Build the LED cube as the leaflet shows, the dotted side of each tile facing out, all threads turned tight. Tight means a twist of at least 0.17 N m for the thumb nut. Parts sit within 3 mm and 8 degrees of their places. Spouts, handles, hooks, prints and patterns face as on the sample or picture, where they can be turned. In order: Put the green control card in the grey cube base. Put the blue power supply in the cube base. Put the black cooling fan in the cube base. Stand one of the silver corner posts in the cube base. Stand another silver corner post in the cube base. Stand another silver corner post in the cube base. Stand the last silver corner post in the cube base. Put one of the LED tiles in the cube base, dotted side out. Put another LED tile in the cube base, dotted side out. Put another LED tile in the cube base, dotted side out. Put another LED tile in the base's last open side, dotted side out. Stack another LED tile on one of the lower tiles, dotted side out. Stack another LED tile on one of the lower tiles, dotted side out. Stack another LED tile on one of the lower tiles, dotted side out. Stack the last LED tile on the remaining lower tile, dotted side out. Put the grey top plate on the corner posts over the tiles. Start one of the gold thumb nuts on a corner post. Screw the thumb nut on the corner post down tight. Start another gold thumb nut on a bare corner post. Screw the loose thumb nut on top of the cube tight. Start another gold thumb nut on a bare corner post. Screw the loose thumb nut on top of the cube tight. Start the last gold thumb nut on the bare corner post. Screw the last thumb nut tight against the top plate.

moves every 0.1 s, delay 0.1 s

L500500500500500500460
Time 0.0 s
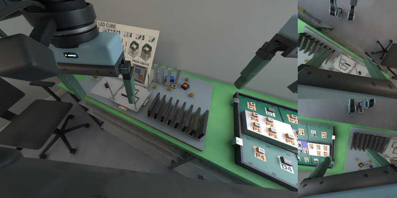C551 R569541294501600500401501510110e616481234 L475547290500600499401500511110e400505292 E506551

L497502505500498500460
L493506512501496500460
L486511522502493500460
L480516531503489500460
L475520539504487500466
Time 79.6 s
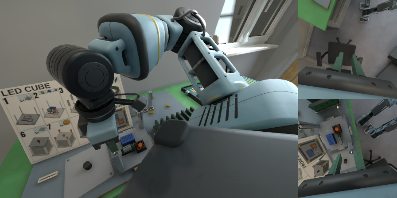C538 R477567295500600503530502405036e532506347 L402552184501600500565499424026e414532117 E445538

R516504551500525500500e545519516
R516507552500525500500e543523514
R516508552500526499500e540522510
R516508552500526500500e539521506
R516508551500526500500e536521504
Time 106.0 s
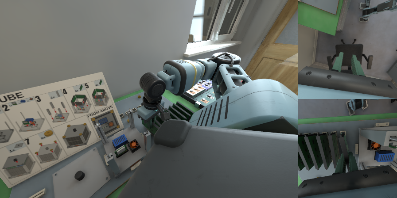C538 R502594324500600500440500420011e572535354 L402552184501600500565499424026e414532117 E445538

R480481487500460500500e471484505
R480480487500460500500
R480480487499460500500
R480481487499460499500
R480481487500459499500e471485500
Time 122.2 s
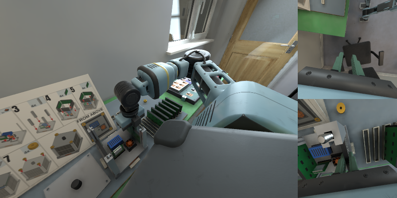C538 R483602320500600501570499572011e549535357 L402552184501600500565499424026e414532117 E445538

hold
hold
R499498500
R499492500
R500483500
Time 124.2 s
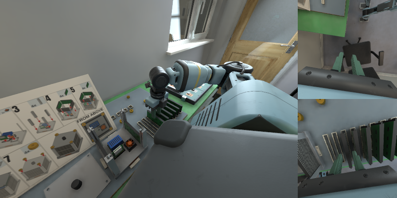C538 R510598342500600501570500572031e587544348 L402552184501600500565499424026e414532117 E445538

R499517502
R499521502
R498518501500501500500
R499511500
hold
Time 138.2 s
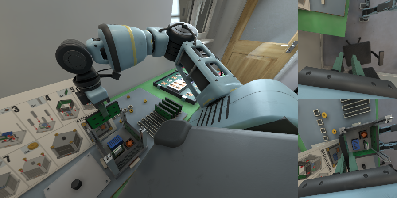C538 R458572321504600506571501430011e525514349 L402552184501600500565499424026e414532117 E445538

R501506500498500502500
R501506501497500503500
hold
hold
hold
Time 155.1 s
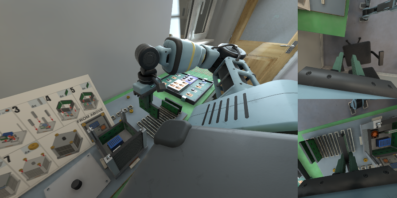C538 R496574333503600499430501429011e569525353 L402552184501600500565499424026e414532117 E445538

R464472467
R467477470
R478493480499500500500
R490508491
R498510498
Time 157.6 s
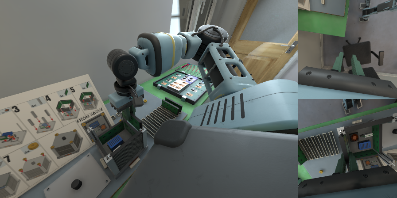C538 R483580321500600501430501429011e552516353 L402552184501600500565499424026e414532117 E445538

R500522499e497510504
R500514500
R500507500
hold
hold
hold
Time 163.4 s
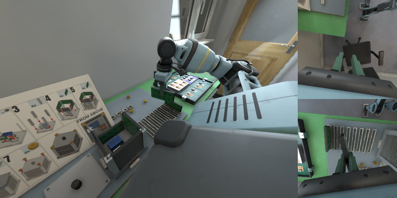C538 R514573355502600501465501406011e586538348 L402552184501600500565499424026e414532117 E445538

R454485471499473500500e459466513
R454486472499473500500e457468510
R454486472499473499500e454468507
R455485472500474500500
R455485471500474500500
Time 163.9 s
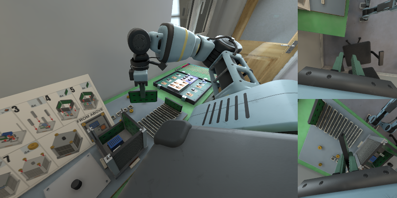C538 R490565340504600501514501401011e562520353 L402552184501600500565499424026e414532117 E445538

R455485472500473499500
R455485472500473499500
R455487472500473500500e450482490
R456490472500474500500e452488489
R463505477500478500500e459496491
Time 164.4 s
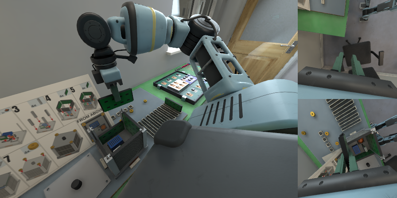C538 R466558326505600504559500420011e535508349 L402552184501600500565499424026e414532117 E445538

R472520483500484500500e469504495
R485525491500491501500
R495520497
R500511500
hold
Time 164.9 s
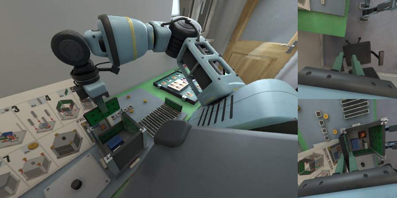C538 R458567321504600505571501430011e526511348 L402552184501600500565499424026e414532117 E445538

hold
hold
R501503500
R501507500
R500508500
R499506500
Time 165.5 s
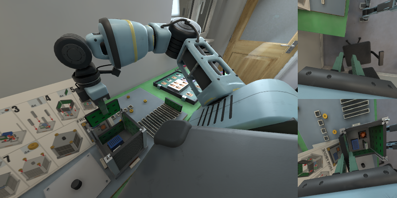C538 R458569321504600505571501430011e526512348 L402552184501600500565499424026e414532117 E445538

R499504499
R498504498
R499505499
R499506500
R500506500499500502500
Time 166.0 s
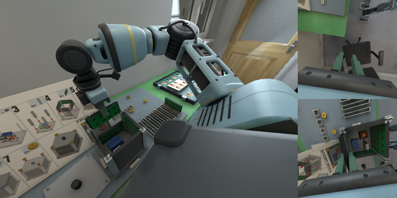C538 R458572320504600505571501430011e525512348 L402552184501600500565499424026e414532117 E445538

R501505501497500503500
R501503500
hold
R500500500
hold
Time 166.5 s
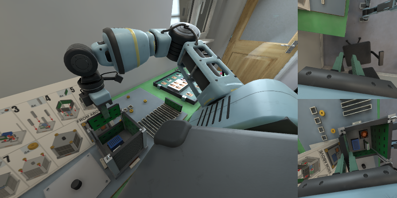C538 R458574321502600502571501430011e528514349 L402552184501600500565499424026e414532117 E445538

R500501500
R500508501499500501500
R500516501
R501523501e500513505
R501526500
R500522500
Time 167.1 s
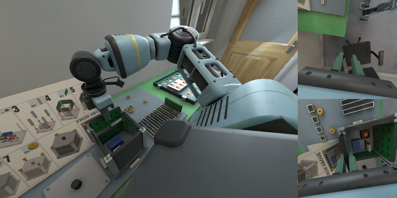C538 R458582321501600501571500430011e527519351 L402552184501600500565499424026e414532117 E445538

R500514500
R500506499
hold
hold
hold
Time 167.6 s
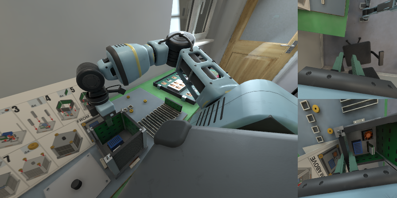C538 R458586321500600501571501430011e527520351 L402552184501600500565499424026e414532117 E445538

R500502500500500500517
hold
hold
hold
R500495500
R500487500
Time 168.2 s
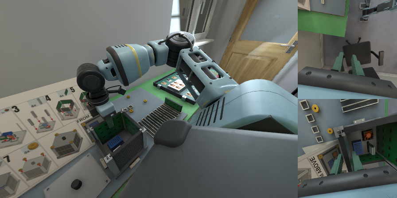C538 R458587321500600501571501430028e527520351 L402552184501600500565499424026e414532117 E445538

R500474500
R501461500
R511461505500505500503e516487499
R529474514500512500500e533496505
R543490522500518500500e547505509
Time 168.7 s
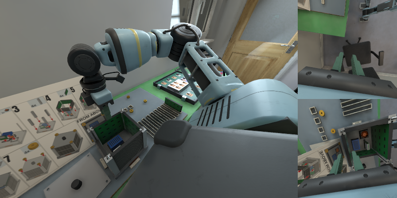C538 R462571322500600502568501426031e535514351 L402552184501600500565499424026e414532117 E445538

R549501525500521500500e553512509
R550507525500521499500e554518507
R550509525500521499500
R551509525500521499500
R551508525500521499500
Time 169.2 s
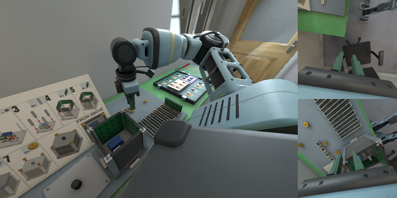C538 R488573335500600501535501406031e565524354 L402552184501600500565499424026e414532117 E445538

R551508525500521499500
R551508525500521500500
R551509525500521500500
R551509525500521499500
R551509525500521499500
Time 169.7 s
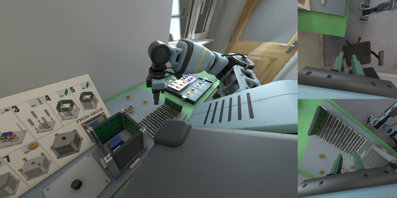C538 R514577348500600500497500400031e591544346 L402552184501600500565499424026e414532117 E445538

R551508525501521499500e534536475
R551508525501521499500
R551508525500521499500e527524473
R551508525500521499500e525516473
R551508525500521499500e525505473
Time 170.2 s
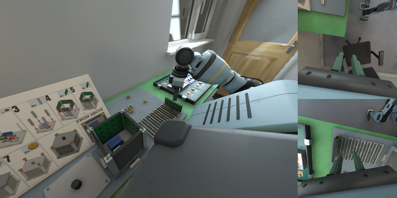C538 R541582361500600500459500409031e607560332 L402552184501600500565499424026e414532117 E445538

R551508525501521500500e524496473
R550507525501520500500e522490475
R548507524501519499500e519484478
R544507523501518499500e515479483
R536505519501515500500e510485488
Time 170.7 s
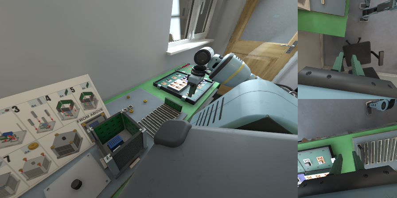C538 R565587372500600499431500428031e616557321 L402552184501600500565499424026e414532117 E445538

R527504513500511500500
R516502508501507500500
hold
R501500501
hold
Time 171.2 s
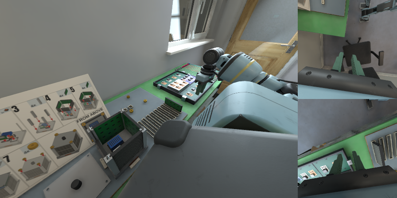C538 R578588378500600500419500441031e620553317 L402552184501600500565499424026e414532117 E445538

hold
B500502504
B502509516
B503518531
B504524543
B504526547
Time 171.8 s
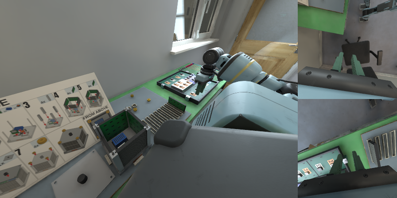C538 R577588378500600500419500441031e616553317 L402551183501600499565499424026e414532113 E445538

B504524542
B503518530
B501508514
hold
hold
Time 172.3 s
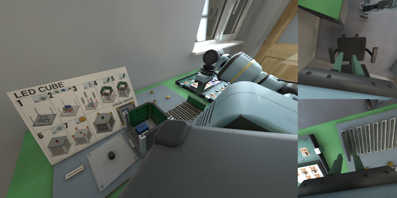C538 R578588378500600501419501441031e620553317 L402552184501600500565499424026e415532117 E445538

hold
hold
hold
hold
hold
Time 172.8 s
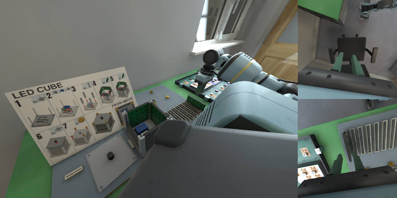C538 R578588378500600500419500441031e620553317 L402552184501600500565499424026e414532117 E445538

R500505500
R500511500
R500517500
R500521500
R500519500
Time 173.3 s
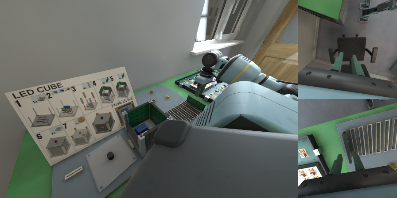C538 R578593378500600500419500441031e620554316 L402552184501600500565499424026e414532117 E445538

R500514500
R500507500
hold
R500500500
hold
R500501500
R500508500499500500500
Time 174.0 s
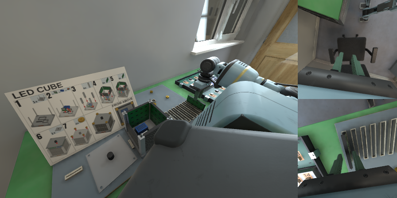C538 R578598378500600500419500441031e620555315 L402552184501600500565499424026e414532117 E445538

R500516500
R499519500
R500518500
R500511500
R500504500
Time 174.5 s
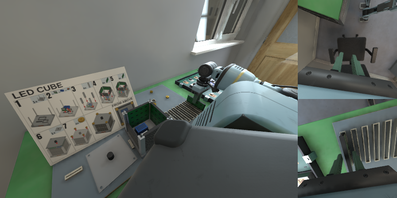C538 R577606378500600499419500441031e620556315 L402552184501600500565499424026e414532117 E445538

hold
R500500500500501500469
hold
hold
hold
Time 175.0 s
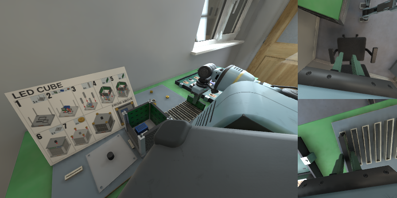C538 R577607378500600499419500442011e620556315 L402552184501600500565499424026e414532117 E445538

hold
hold
R500491500
R499481499500499500500
R492469495500493500500e498493505
R484462490499485500500e498491506
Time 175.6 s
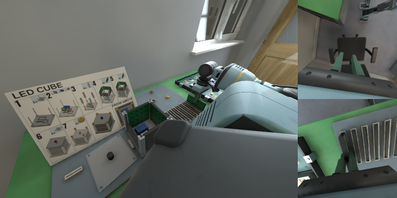C538 R577601378500600500420500441011e620555315 L402552184501600500565499424026e414532117 E445538

R472465482499474500500
R463472475499465500500
R459476472499460499500
R458476472499459499500
R457477472499459500500
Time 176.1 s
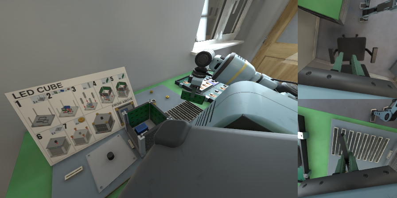C538 R560585366502600499465500406011e616552322 L402552184501600500565499424026e414532117 E445538

R457477471499459500500
R458477471499459500500
R458477472500460500500
R458477472500460500500
R457477472500460500500
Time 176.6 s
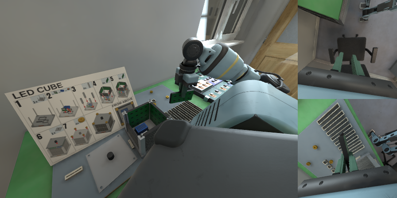C538 R538572351503600501539500408011e603548337 L402552184501600500565499424026e414532117 E445538

R457477472500460500500
R457477471500459500500
R458477471500459500500
R458477472500460500500e450478522
R458477472500460500500e447478518
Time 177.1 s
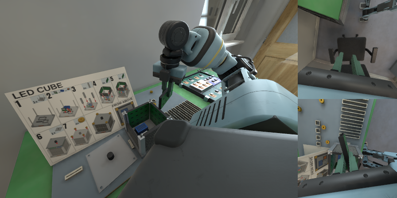C538 R515560336502600504591499460011e579535351 L402552184501600500565499424026e414532117 E445538

R457477471500460501500e450471511
R457477471500460501500e457459502
R458480472501460501500e462456496
R460493473501462501500e467462493
R464510476500466502500
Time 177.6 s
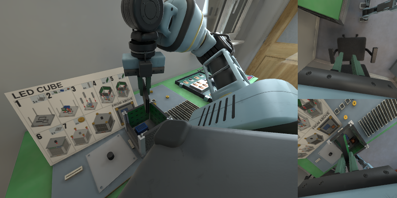C538 R493549321499600506595499533011e556516352 L402552184501600500565499424026e414532117 E445538

R476530484500477501500
R489543493500489501500
R498539499
R501527501
R500513500
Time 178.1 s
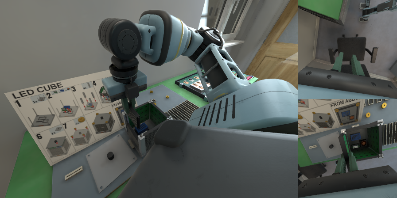C538 R484564315497600505581500558011e550519354 L402552184501600500565499424026e414532116 E445538

R500504500
R500500500
hold
hold
R500504499
R501509499e499507502
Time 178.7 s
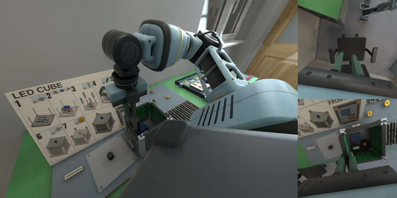C538 R484567315496600505582500558011e550519354 L402552184501600500565499424026e414532117 E445538

R501509499
R500507500
R501505499
R502504497
R501504498500500499500
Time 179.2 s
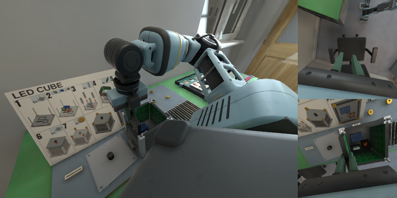C538 R485571315496600505582500558011e550521355 L402551184501600500565499424026e414532117 E445538

R500506500
R499507501498500498500
R499506502497500498500
hold
hold
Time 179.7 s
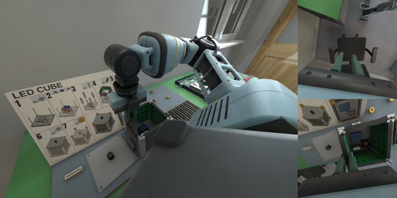C538 R485574315499600503581499558011e550523355 L402551184501600500565499424026e414532116 E445538

R500500500
hold
R500501500
R500507500499500499500
R500515500
R499523501
R500526500499500500500
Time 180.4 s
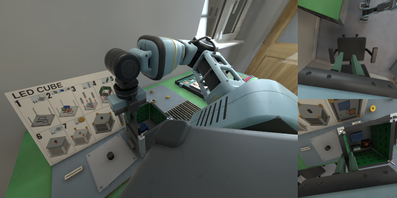C538 R484578315500600502581499558011e549525355 L402551184501600500565499424026e414532117 E445538

R500522500
R500514500e499509502
R500507500
hold
hold
